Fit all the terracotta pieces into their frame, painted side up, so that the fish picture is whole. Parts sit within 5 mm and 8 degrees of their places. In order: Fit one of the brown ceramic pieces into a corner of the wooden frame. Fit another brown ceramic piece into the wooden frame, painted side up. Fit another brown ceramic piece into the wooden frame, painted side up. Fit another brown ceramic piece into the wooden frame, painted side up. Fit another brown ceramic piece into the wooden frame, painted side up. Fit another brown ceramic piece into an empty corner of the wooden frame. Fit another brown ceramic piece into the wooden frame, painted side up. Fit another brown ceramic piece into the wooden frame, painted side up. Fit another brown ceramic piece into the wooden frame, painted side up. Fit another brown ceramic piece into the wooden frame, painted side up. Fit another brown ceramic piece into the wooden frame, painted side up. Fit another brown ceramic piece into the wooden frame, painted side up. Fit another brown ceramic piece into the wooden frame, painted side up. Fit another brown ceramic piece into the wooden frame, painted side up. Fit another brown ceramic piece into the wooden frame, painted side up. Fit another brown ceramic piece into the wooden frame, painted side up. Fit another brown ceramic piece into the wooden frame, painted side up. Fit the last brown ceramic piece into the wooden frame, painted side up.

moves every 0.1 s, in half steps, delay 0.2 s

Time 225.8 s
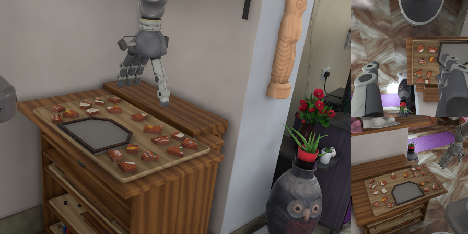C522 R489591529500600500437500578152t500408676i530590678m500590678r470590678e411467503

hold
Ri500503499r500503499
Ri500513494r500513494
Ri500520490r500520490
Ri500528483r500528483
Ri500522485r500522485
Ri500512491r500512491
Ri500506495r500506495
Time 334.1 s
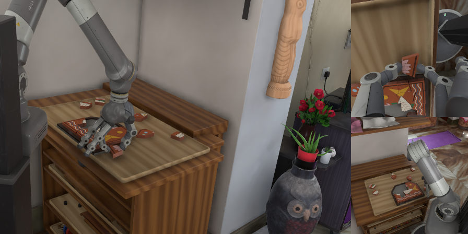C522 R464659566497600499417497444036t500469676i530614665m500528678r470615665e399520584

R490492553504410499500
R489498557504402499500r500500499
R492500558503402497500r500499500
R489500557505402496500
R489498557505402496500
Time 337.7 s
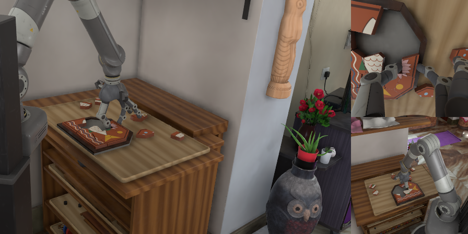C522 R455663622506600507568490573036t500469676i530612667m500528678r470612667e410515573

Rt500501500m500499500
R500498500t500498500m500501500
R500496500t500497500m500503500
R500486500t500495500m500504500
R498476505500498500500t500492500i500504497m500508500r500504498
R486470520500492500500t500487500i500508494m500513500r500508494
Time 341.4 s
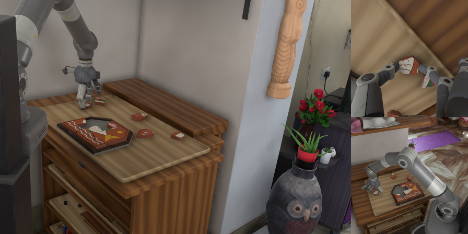C522 R415665676501600504510496599048t500462676i530619662m500534678r470618662e397534598

R506454475499474503500
R514462450497446503500i500498502r500498501
R519474429495420504500
R521488420493408505500
R520496416494406507500
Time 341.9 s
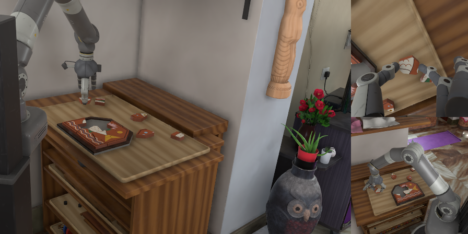C522 R417655668498600502478498598048t500462676i530613666m500534678r470612667e400527591

R520500416497404510500
R522500415498404511500
R522500415498406511500
R521500418498406511500
R519502418500408513500
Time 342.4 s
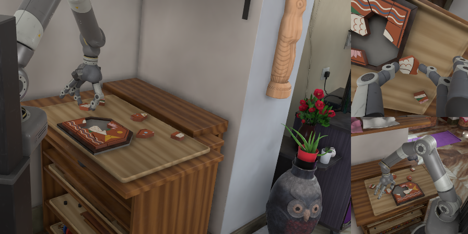C522 R422654644492600495410495542048t500462676i530612667m500534678r470611667e413519577

R519502418501410515500
R520502420502412516500
R519502429504418516500
R516504439503430514500
R511506460501454508500
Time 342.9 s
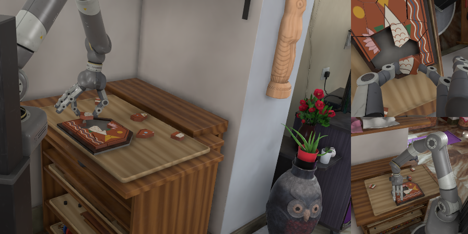C522 R427655622487598488411483458048t500462676i530612667m500534678r470611667e424515564

R504508482500478504500
R500508494
hold
R500502500
R500502500
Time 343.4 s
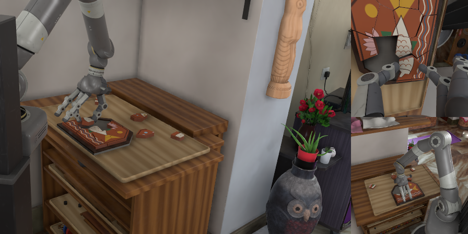C522 R429656614485598485428479433048t500462676i530612667m500534678r470611667e428515559

hold
hold
hold
R499500498503500501500
R499502496503502503500
R499506496
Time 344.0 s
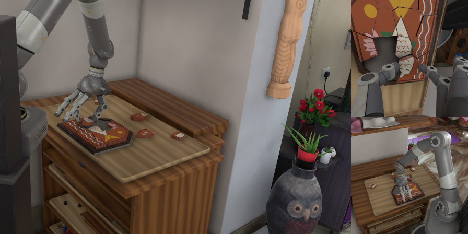C522 R429657614485598485428479434048t500462676i530612667m500534678r470611667e428515560

R500510500
R501508504
R504502505
R503504503
R500508500
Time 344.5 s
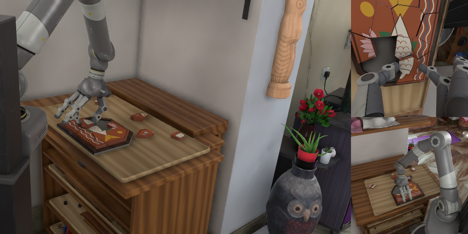C522 R429659614484598486428479434048t500462676i530612667m500534678r470611667e430516560

R499508498
R499506498
R500506500
R500504500
R500502500
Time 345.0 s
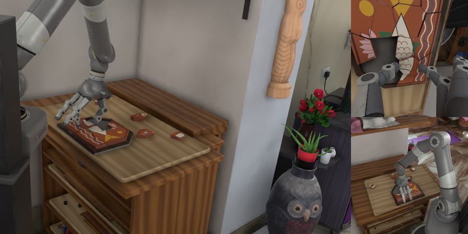C522 R429660614484598486428479434048t500462676i530612667m500534678r470611667e431517561

R499502498
hold
hold
hold
R500498500t500502500m500497500
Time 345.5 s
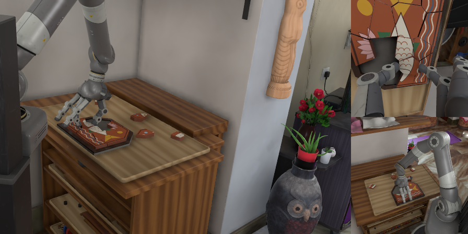C522 R429661614484598486428479434048t500462676i530612667m500534678r470611667e431517561

Rt500499500m500499500
R499498498t500498500m500501500
R500496500t500497500m500503500
R500486500t500495500i500502499m500507500r500502499
R499478503500504500500t500497500i500507495r500507495
R499476513499518496500i500509493r500510493
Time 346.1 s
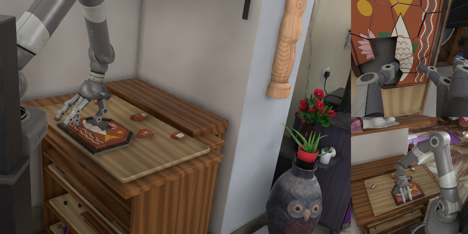C522 R429661614484598487428479434051t500460676i530612667m500535679r470611667e431517561

R500480528495536493500m500501499r500509493
R500490545492562490500i500505495r500506495
R499498560491584486500i500504496r500503497
R498500569490592485500i500504496r500504496
R498500571491596482500i500503497
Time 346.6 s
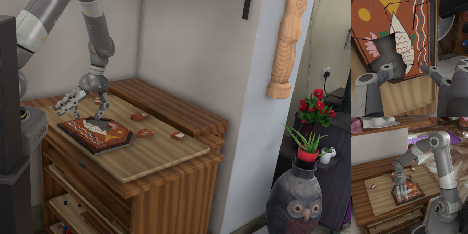C522 R429656620485598488411481458059t500458676i530621661m500540678r470621660e426516562

R500500570492598484500r500505496
R500500570494598485500r500503497
R498500571494598485500i500506494r500504497
R498500571495600487500r500501499
R499500573497602486500
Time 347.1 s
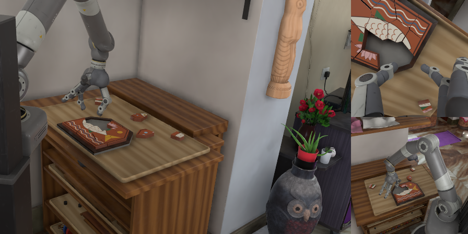C522 R429656640490599491412495547059t500458676i530618663m500540678r470624658e418520576

R499500573497602486500
R497500573500602487500r500502498
R499502573502602489500
R502506574502602489500
R500510575503604490500
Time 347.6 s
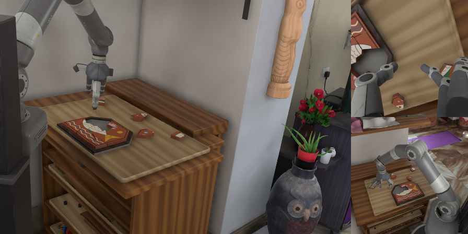C522 R429656660495600494491506599059t500458676i530619662m500540678r470622659e407527589

R498512575504604492500
R499512573505602492500
R500512568505598492500
R500512564506590493500
R500510547507566495500
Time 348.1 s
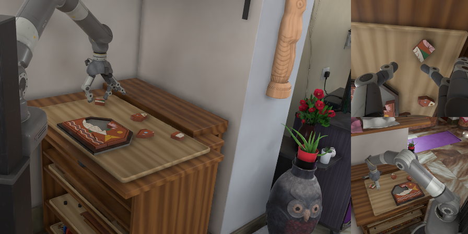C522 R429658681501600498579501562059t500458676i530619662m500540678r470623659e396541602

R500506530505540496500
R500502513504520499500
R501502504
hold
R500500500500500500500
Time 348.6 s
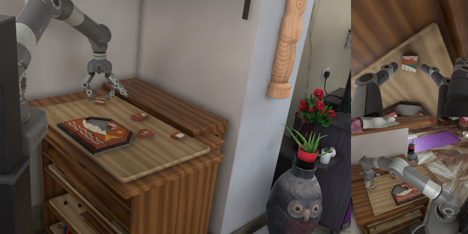C522 R429660692504600500599496511059t500458676i530619662m500540678r470623659e391551609

hold
hold
R500510500t500503500m500498500r500502498
R500520500t500505500m500496500
R500522500m500496500
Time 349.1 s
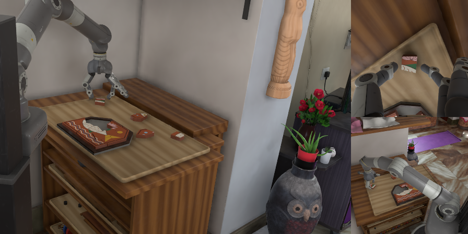C522 R429661692504600500599496511059t500458676i530619662m500540678r470623659e391551609

R502514499t500505500m500495500
R502506499t500505500m500496500
R500502500t500505500m500496500
Rt500505500m500496500
Rt500505500m500496500
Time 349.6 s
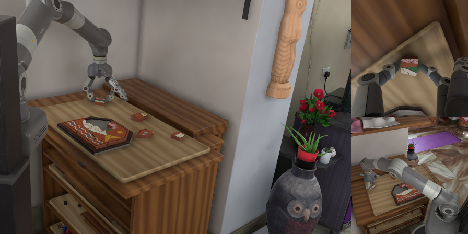C522 R429665692504600500599496511048t500463676i530619662m500535678r470622660e391553610

Rt500501500m500500501
Rt500502499i500504496m500496499r500501499
R500498500i500502498r500499501
R499488498t500503499i500501499m500494499r500498502
R500476496i500501499m500495499r500498502
R503464486500504500500i500501499m500496499
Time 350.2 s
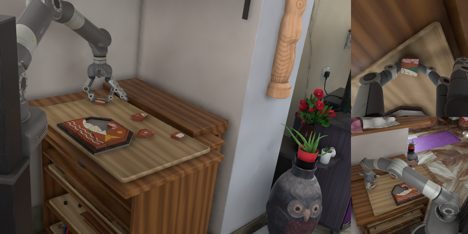C522 R429665692504600500599496511042t500467676i530617663m500532678r470620661e391553610

R508458469497510499500r500498501
R514462439497520497500
R519474412496528495500
R525488395495534493500
R526498386493536494500
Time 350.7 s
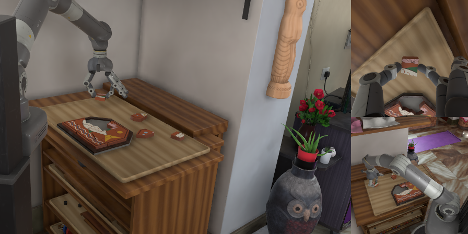C522 R431655682505600499600495500041t500467676i530614666m500532678r470614666e389544605

R525500382493536492500
R525498384495536491500
R527500383495538491500
R527502383495538491500
R527500383496536489500
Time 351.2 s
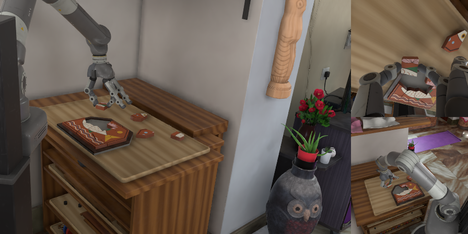C522 R439654650511599493593487466041t500467676i530614666m500532678r470612667e383529593

R526500386496534489500
R523502400497532491500
R520506420497526492500
R512506451496516495500
R506506476497508497500
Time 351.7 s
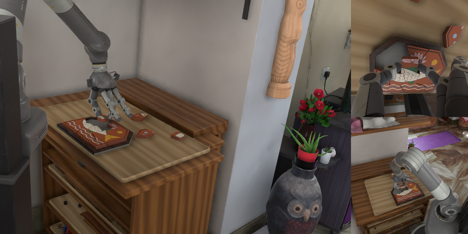C522 R445655620516598486576479438041t500467676i530614666m500532678r470612667e379521584

R501508491
R501506497
hold
R501500502
hold
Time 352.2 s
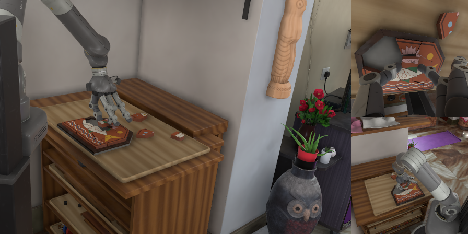C522 R447657615516597484572477435041t500467676i530614666m500532678r470612667e378520584

hold
R502502499498498501500
R504504500
R503510501498498501500
R500516500
R498512501
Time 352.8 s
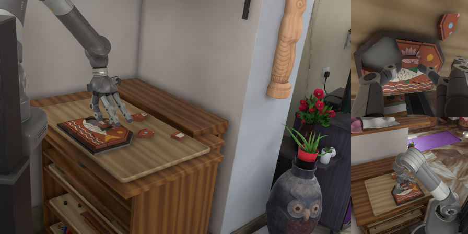C522 R447657615516597483573477436041t500467676i530614666m500532678r470612667e378521585

R495504504
R495504504
R499506503
R502506499
R502506499
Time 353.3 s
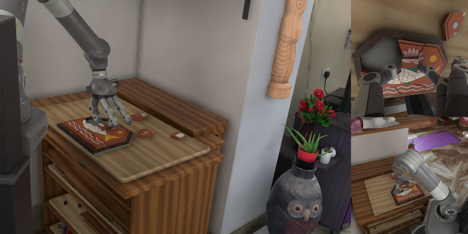C522 R446660616516597483573476436041t500467676i530614666m500532678r470612667e378523587

hold
R500500500
hold
hold
R500502500
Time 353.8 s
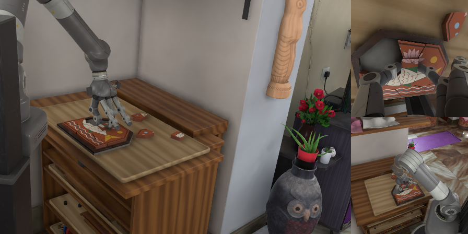C522 R447661616516597483573477436041t500467676i530614666m500532678r470612667e379524588

hold
hold
hold
R500498500t500502500i500502499m500498500r500503498
R500496500t500499500i500501500m500499500r500501500
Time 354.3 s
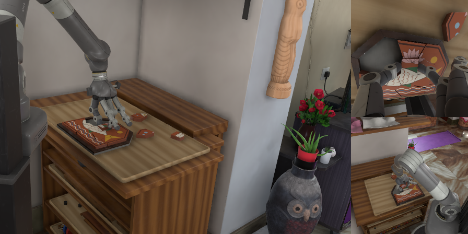C522 R447661616516597483573477436041t500467676i530614666m500532678r470612667e379524588

Rt500498500m500502500
R500498500t500497500m500503500
R502488499t500493500i500502498m500507500r500503498
R503478503501502502500t500487500i500507495m500513500r500507494
R515476518504510500500t500488500i500506495m500511500r500509493
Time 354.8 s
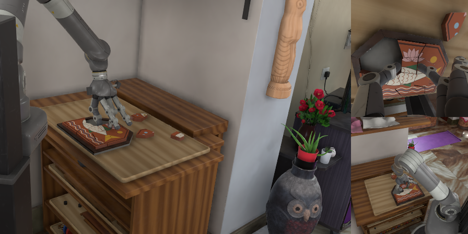C522 R447661616516597483573477436046t500465676i530614666m500534678r470613667e379523588

R531480538507520502500i500505496
R551488564510534503500i500505496r500505496
R568496586514546503500r500505495
R579502599515552505500i500505496
R582506602515552505500i500505495
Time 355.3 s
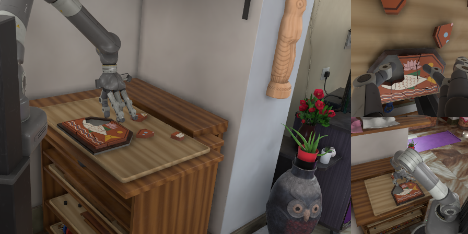C522 R455655627512598486559482421069t500453676i530618663m500545678r470621660e382525590

R578512597515550505500i500504496r500505496
R569516588513546506500i500504496r500505496
R551518562510534505500
R531518538508520504500
R513510517504510500500
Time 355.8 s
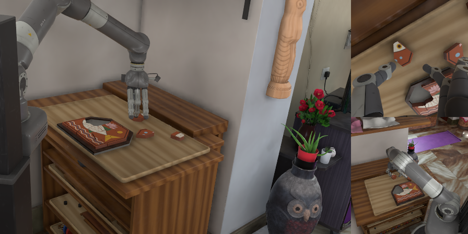C522 R475658652502600494517494402070t500452676i530620661m500545678r470623659e400545605

R504504505
hold
hold
R500500500
hold
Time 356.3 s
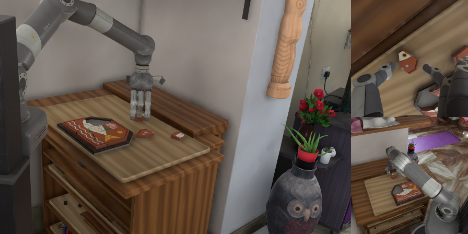C522 R478660656500600496511496401070t500452676i530621660m500545678r470625657e404551607

R500502500t500504500i500504496m500496500
R500512500t500505500m500495500
R500520500t500505500m500495500
R500520500t500505500i500504496m500495500
R500514500t500505500m500495500
Rt500505500m500495500
R500502500t500505500m500495500
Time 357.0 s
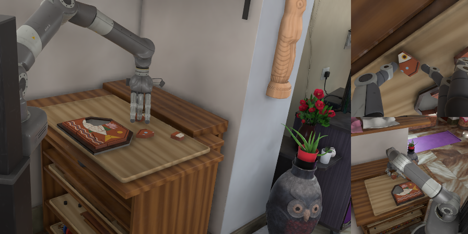C522 R478664656501600496511496401060t500457676i530620661m500540678r470625657e405552607

Rt500505500m500495500
Rt500502499i500504496m500496499r500499500
Rt500503499i500501499m500494498r500496503
Rt500504499i500499501m500493498r500493506
Ri500498501m500494499r500493506
R499490498i500499501r500492506
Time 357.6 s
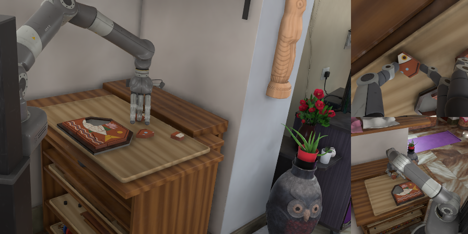C522 R478665656501600496511496401052t500461676i530619662m500536678r470623658e405553608

R497478499500498500500i500498501r500493505
R495464498500488500500i500496503r500494504
R490456495501472502500i500497502r500494504
R479464489501448504500i500496503
R468478482501424504500
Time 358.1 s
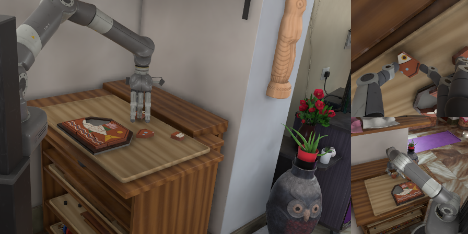C522 R478661656501600496515496401052t500461676i530615665m500536678r470612667e404550606

R460490479501408504500
R458496477501402504500
R458498477502400506500
R458500477502398506500
R458500477503398503500
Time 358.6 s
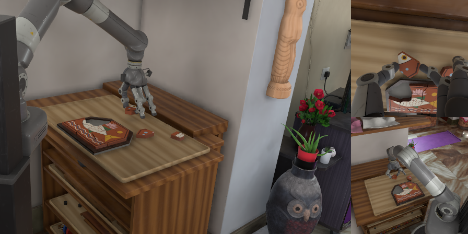C522 R469655651500600498577499436052t500461676i530611668m500536678r470608669e404536597

R458498477505398502500
R457498475503398503500
R457498475503400503500
R458500477505398502500
R458498477504398500500
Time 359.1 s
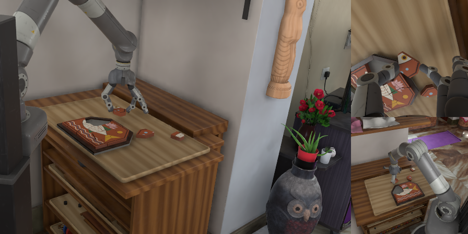C522 R457655644498600500596502529052t500461676i530611668m500536678r470608669e407525586

R458498477504400500500
R458500477504400500500
R457500475506400500500
R458500477506400500500
R458502477506400500500
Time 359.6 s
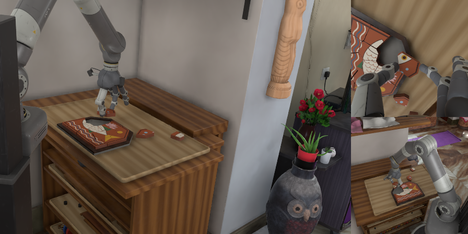C522 R445655638497600502529499596052t500461676i530611668m500536678r470608669e411517576

R459504477506402500500
R465504479506414498500
R470506483504430499500
R480506492502456499500
R492504496503480501500
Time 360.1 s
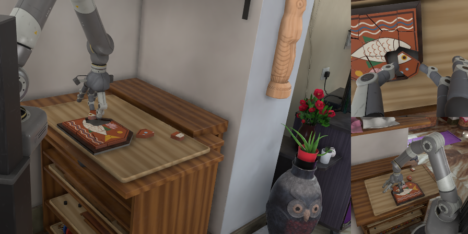C522 R434656632495600505440493580052t500461676i530611668m500536678r470608669e414513567

R497502499501494502500
R499502498
R500502500
R500500500500500500500
hold
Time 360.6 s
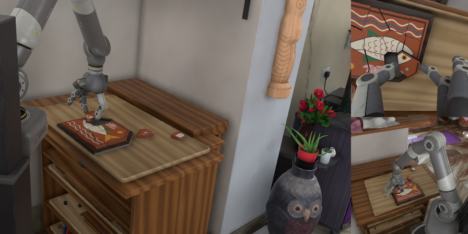C522 R431657631494600505424492565052t500461676i530611668m500536678r470608669e416513566

hold
R502502499
R502506499
R502510499502500499500
R500512500
R499510498
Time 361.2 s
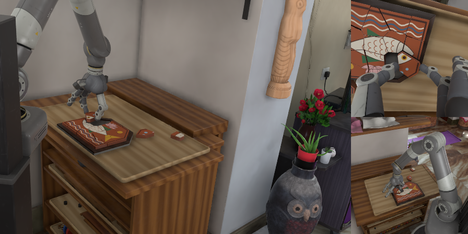C522 R431658631494600505424492565052t500461676i530611668m500536678r470608669e416514567

R499508498
R499508498
R499510498
R498510501
hold
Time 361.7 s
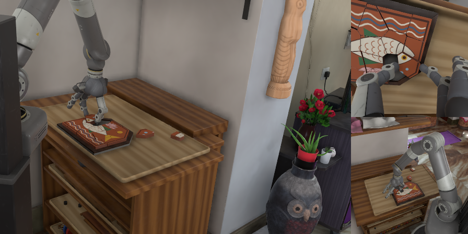C522 R431661631494600506424492565052t500461676i530611668m500536678r470608669e417515568

R498502501
R500500500
hold
hold
Rt500502500m500497500
